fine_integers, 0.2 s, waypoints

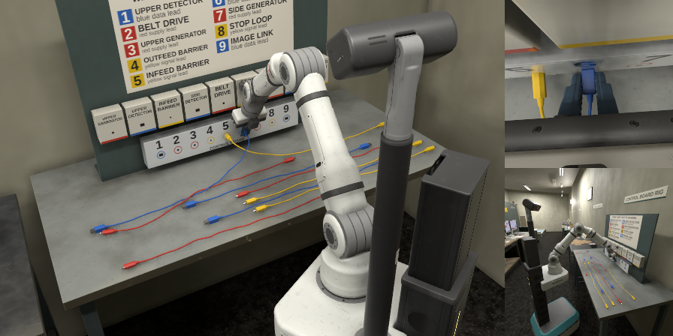R 652 -361 73, 44 -22 -87, -46 -89 0, 15. Base. Camera -336 871 936, 52 -66 -54, -81 -59 -6
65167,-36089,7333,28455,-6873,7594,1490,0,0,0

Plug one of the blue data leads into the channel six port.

65164,-36091,7336,28448,-6882,7567,2490,-15,1,1
